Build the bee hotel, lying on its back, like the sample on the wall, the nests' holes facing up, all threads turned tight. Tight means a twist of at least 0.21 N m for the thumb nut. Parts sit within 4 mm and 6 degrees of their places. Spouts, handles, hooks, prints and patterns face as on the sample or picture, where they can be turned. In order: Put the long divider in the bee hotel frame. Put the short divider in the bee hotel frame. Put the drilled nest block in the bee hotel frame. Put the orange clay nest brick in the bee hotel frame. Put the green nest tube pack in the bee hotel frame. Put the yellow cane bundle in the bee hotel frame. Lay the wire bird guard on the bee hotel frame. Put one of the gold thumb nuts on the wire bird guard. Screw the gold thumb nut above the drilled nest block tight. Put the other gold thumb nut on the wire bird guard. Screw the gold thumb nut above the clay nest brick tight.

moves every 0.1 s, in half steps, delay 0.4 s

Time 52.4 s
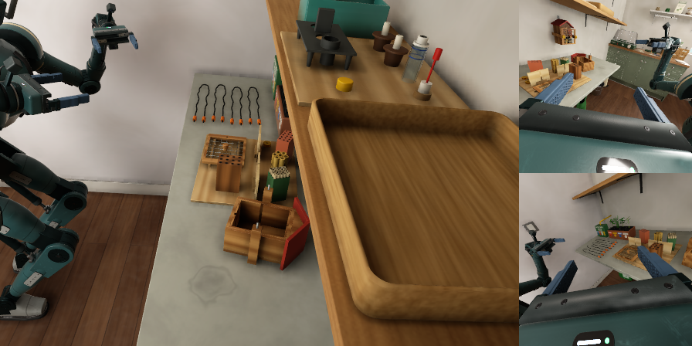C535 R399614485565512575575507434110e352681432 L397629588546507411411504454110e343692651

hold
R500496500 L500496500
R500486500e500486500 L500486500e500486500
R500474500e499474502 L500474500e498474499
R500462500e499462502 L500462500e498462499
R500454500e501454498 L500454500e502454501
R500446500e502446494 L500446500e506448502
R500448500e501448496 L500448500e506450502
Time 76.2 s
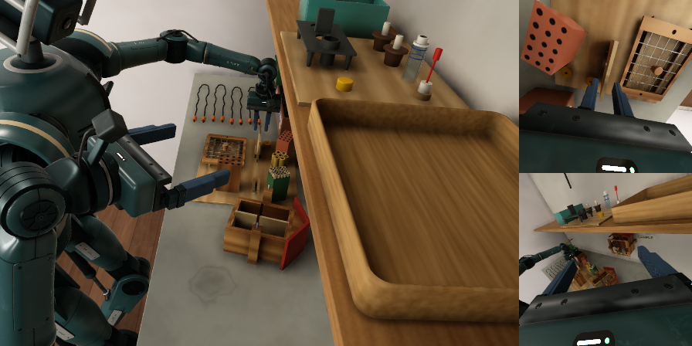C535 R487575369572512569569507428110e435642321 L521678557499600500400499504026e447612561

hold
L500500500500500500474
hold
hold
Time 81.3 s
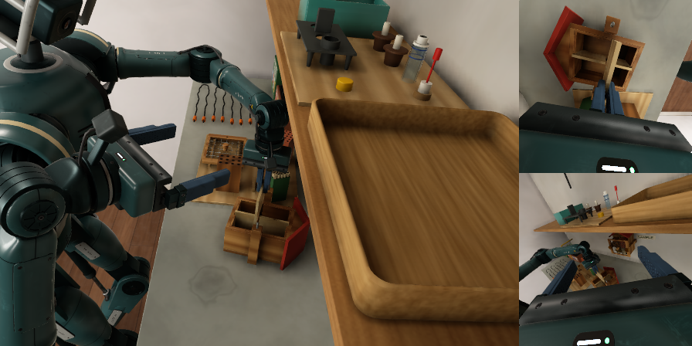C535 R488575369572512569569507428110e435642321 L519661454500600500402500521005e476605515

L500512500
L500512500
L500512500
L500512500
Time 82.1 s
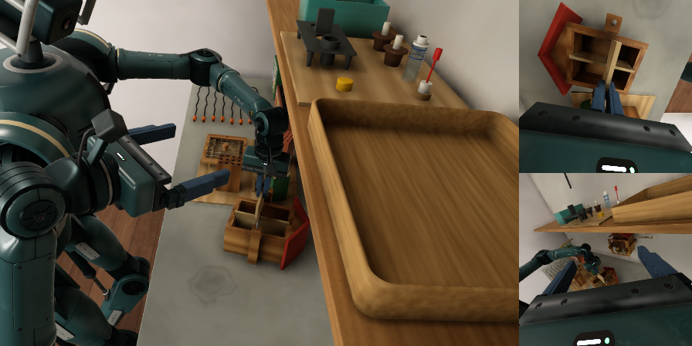C535 R487575369572512569569507427110e435642321 L519665454500600500402500521005e476607515

L500514500
L500516500
L500516500
L500514500
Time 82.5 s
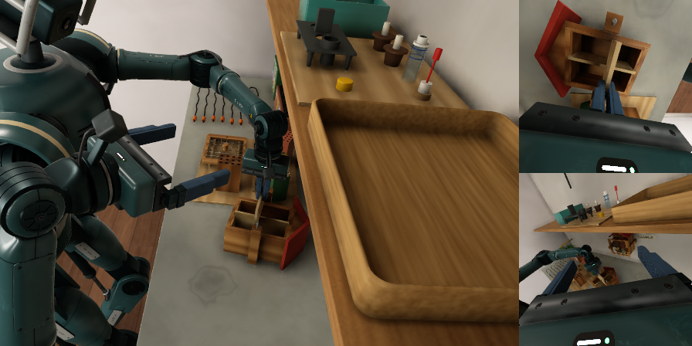C535 R487575369572512569569507428110e435642321 L519667454500600500402500521005e476608515

L500514500
L500514500
L500512500
L500514500
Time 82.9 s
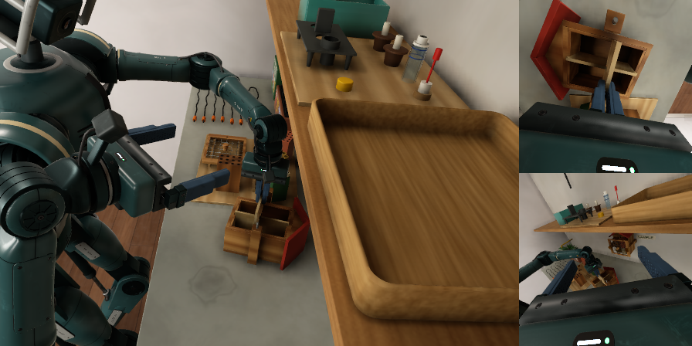C535 R487575369572512569569507428110e435642321 L519670454500600500402500521005e476609515

L500514500
L500514500
L500514500
L500514500
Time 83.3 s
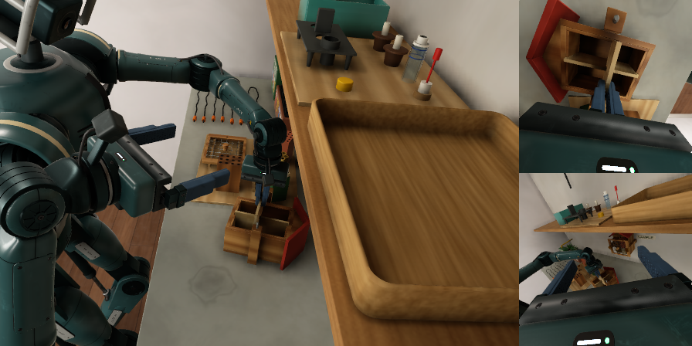C535 R487575369572512569569507428110e435642321 L519672454500600500402500521005e476610515

L500500500
hold
hold
hold
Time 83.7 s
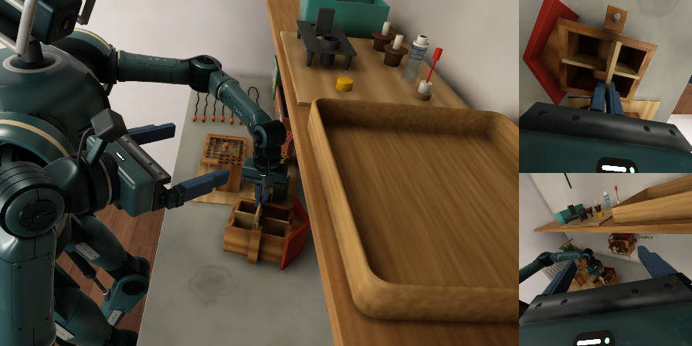C535 R487575370572512569569507428110e435642321 L519673454500600500402500521005e476611515

hold
hold
L500502500500500497500
L499506502499500492500
L495510504498500489500
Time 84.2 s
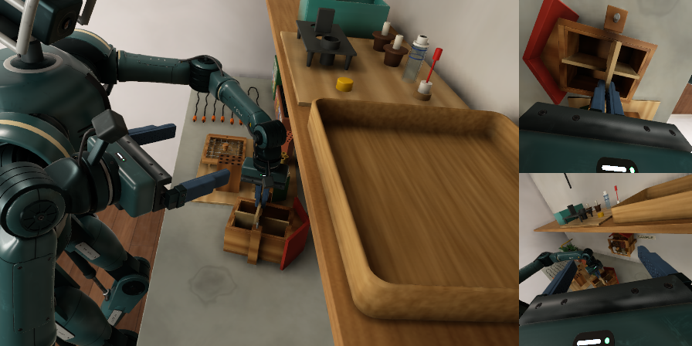C535 R488575369572512569569507428110e435642321 L519673454500600500402500521005e476611515

L496512502499500492500
L499512502501500498500
L502512501503500510500
L504512501505500518500
L506510499504500515500
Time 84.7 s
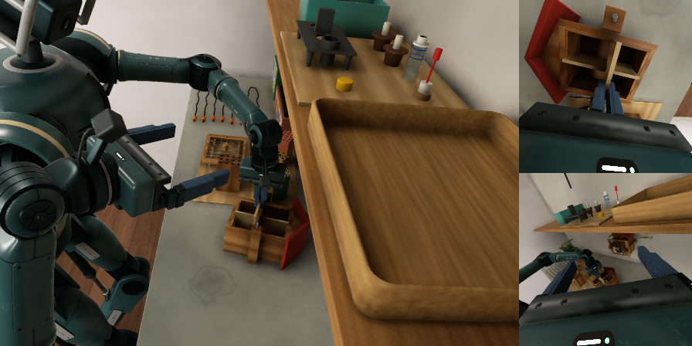C535 R487575369572512569569507428110e435642321 L519673454505600499402505521005e476611517

hold
L499508502501500496500
L496506502498500489500
hold
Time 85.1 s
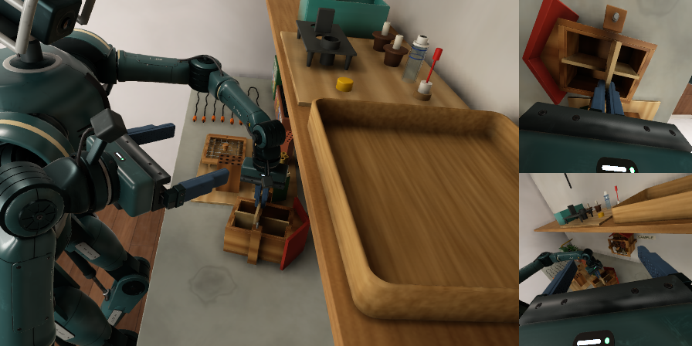C535 R487575369572512569569507427110e435642321 L520673454497600500402497521005e476612513

hold
hold
L499512502
L499524502
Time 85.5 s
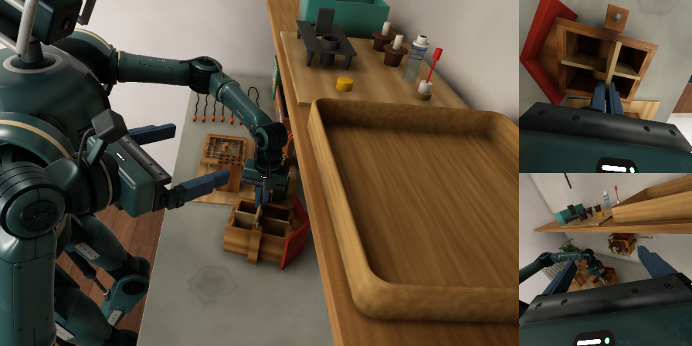C535 R487575369572512569569507428110e435642321 L519675454501600500402501521005e476612515

L499534502
L500536500
L500536500
L499532502
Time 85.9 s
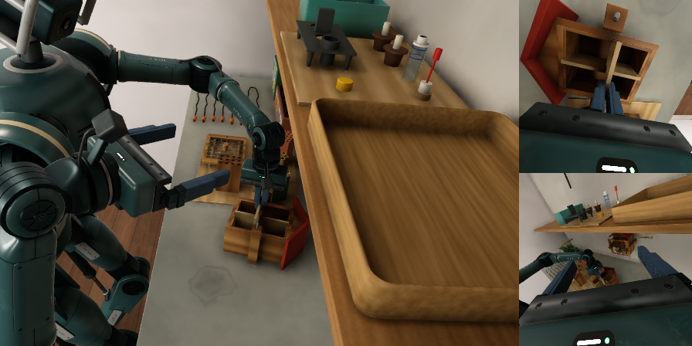C535 R487575369572512569569507427110e435642321 L519676454501600499402501521005e476613515

L499528502
L499526502
L500518500
L499516502
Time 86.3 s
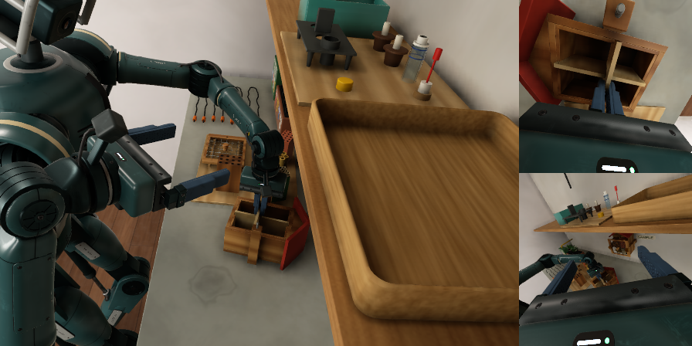C535 R487575369572512569569507427110e435642321 L519681454500600499402500521005e476615514

hold
hold
L499510502500500500513
L499504502
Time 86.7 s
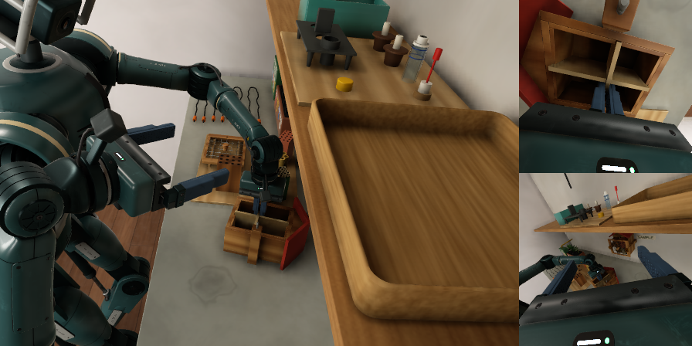C535 R487575369572512569569507428110e435642321 L519684454501600499402501521005e476616514

L500502500
hold
hold
hold
hold
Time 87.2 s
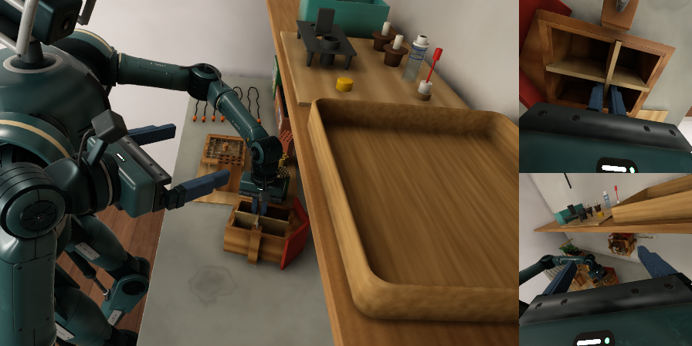C535 R488575370572512569569507427110e435642321 L519685454500600500402500521018e476617514

L500484500
L500464500
L499442502
L496430502
L494426508497490500500
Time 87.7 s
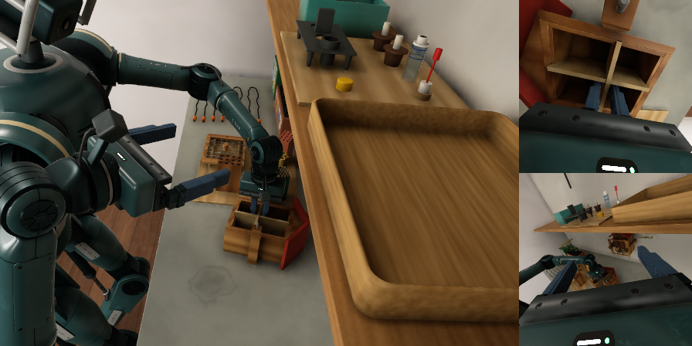C535 R488575369572512569569507427110e435642321 L519684454500600499402500521018e476616514

L490434518494480501500
L487458525492472501500
L484482530489468502540
L483496532487466501540
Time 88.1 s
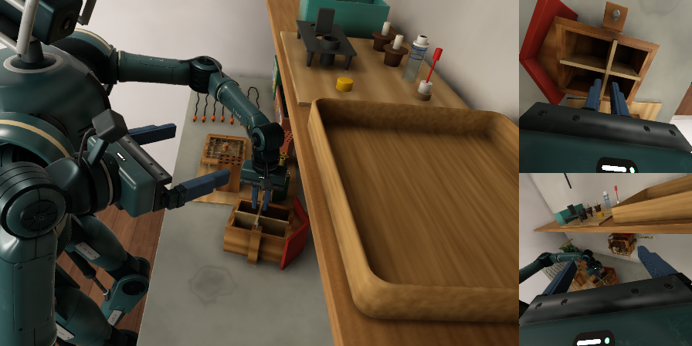C535 R488575369572512569569507428110e435642321 L519671454501600499402501520018e476609517

L483502532487466501540
L485504531488466499540
L485502531488464499535
L485500531488464496500
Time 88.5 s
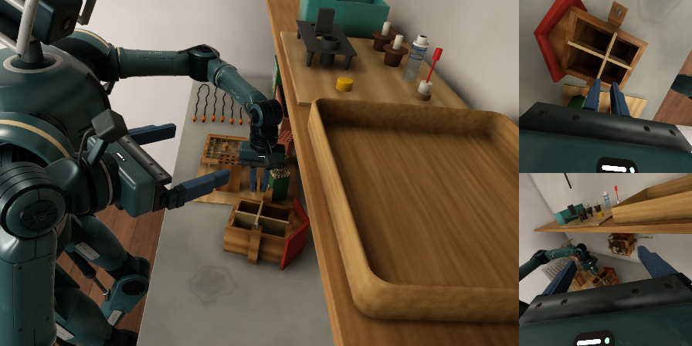C535 R488575369572512569569507428110e435642321 L516663460501600493400501499028e473608527

L485502531488466496500
L486502534488466496500
L487502532489466495500
L487500532490466493500
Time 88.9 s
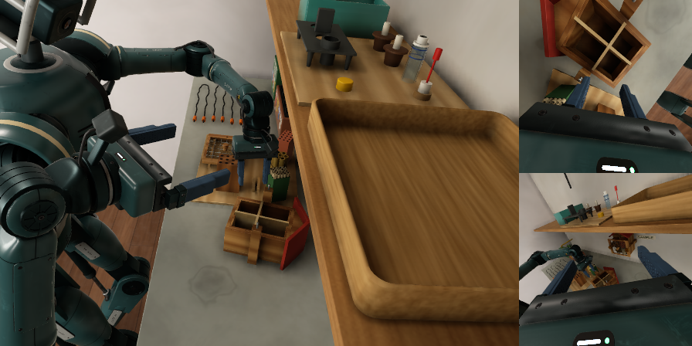C535 R488575369572512569569507428110e435642321 L513664466504599485403500476059e469609536

L487502532492466494500
L486502534492466494500
L486502534490466493500
L488500535490466493500
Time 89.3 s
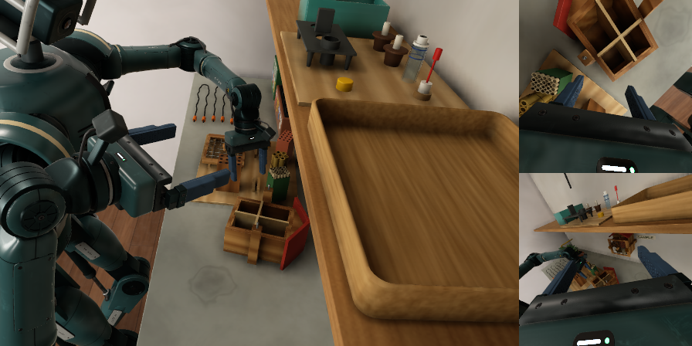C535 R488575370572512569569507428110e435642321 L509664473513597479414501449076e460611549

L488500535491466491500
L488502535492466490500e460498533
L488502535492466490500e463494528
L488500535494466491500e466498525
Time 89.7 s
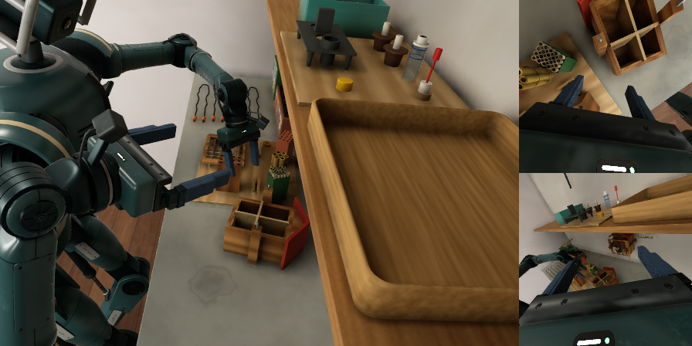C535 R488575369572512569569507428110e435642321 L507664480523595477427501431076e454612555

L486500537494464491500
L486500537495464489500
L486502537495466489500
L486500537497468490500
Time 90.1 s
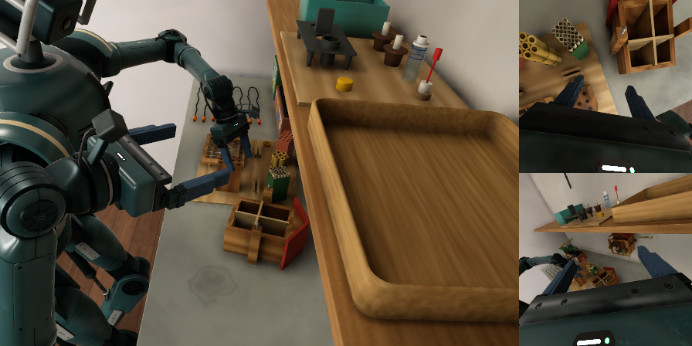C535 R487575370572512569569507428110e435642321 L504664488536591479450500413076e443612564

L488500535499468492500
L490500528499474492500
L493500520500482493500
L495502514501488496500
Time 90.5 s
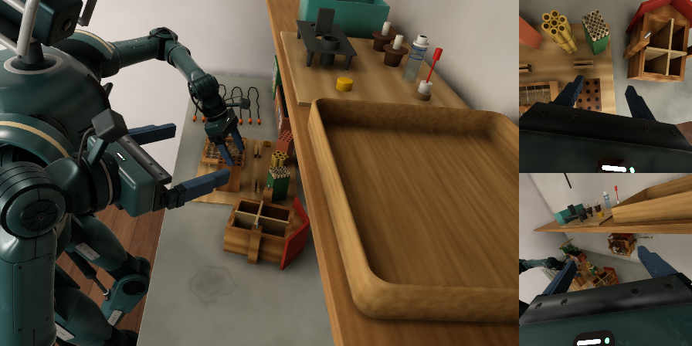C535 R487575369572512569569507428110e435642321 L501664495546587486471500404076e437613567

L496502509500492497500
L498500506498494499500
L499500504500496500500
hold
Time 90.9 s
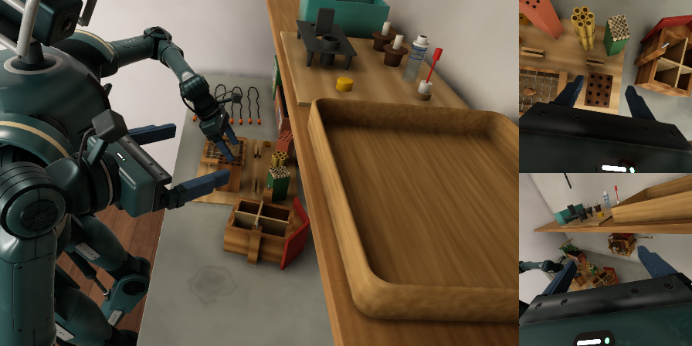C535 R487575369572512569569507428110e435642321 L499664502554584495491500400076e432614570

hold
hold
hold
hold
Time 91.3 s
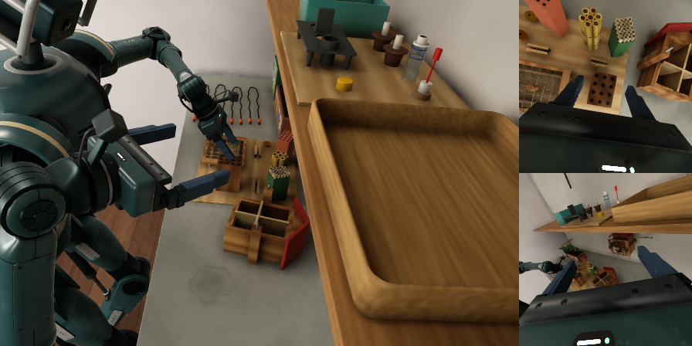C535 R487575370572512569569507428110e435642321 L499664503555584497495500400076e432614570

L500512500
L498528499500502500500
L497542500499502502500
L497548500
L498544499
L500532500
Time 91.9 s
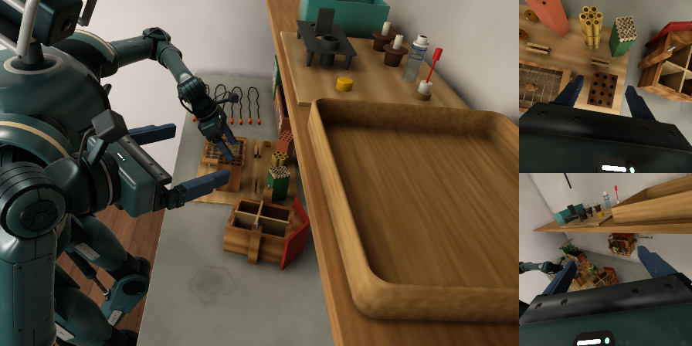C535 R488575369572512569569507428110e435642321 L499667503555584497494500400076e432615570

L500518500
hold
hold
L500498500500500500460
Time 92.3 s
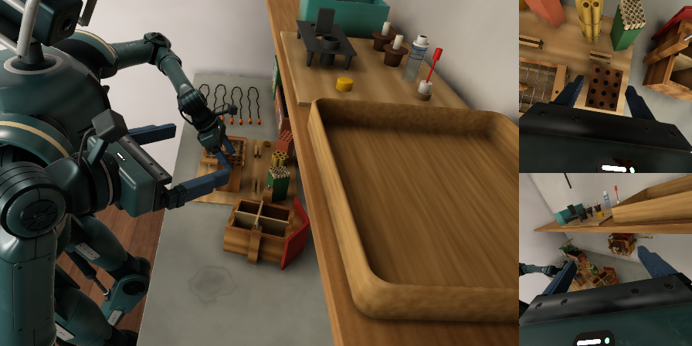C535 R488575370572512569569507428110e435642321 L498675503554584496494499400076e432618569

L500498500500500500460
L500500500500500500460
L500500500500500500460
L500500500500500500460
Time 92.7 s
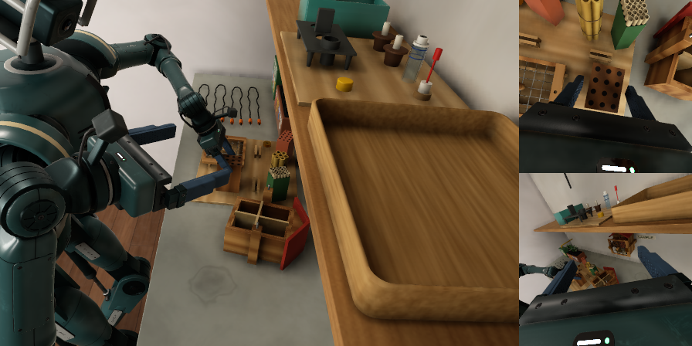C535 R488575369572512569569507427110e435642321 L498677503554584496494499400075e432619569

L500500500500500500490
L500500500500500500490
L500500500500500500490
hold
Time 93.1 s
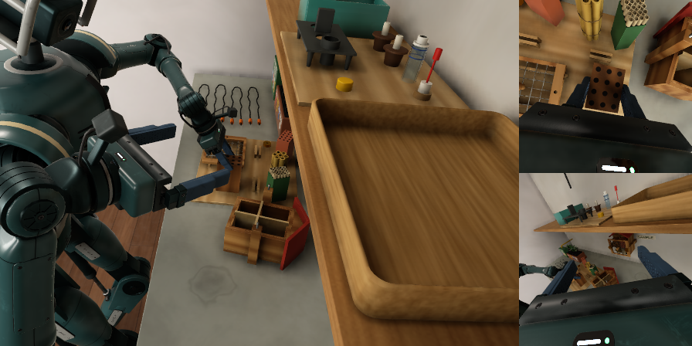C535 R488575369572512569569507428110e435642321 L498677503554584496494499400053e432619569

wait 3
L500484500e502486501
L501464498
L507436490500502500500
L514418480
L525410461501504498500
L535414446501504498500
L543422435500506500500e573470458
